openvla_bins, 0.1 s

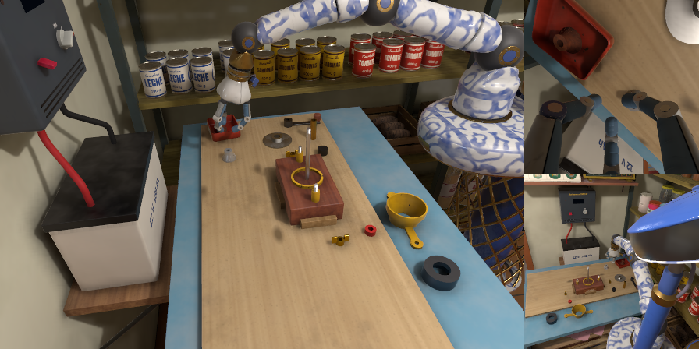R -101 -139 1022, -25 76 59, 42 64 -65, 31, tips 0 -23 146, 21 12 146, -20 11 146. Base. Camera 593, -5 -80 -60

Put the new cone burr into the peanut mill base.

130 137 123 128 121 120 54 128 128 128 128 128 128 128 128 128 128 128 128
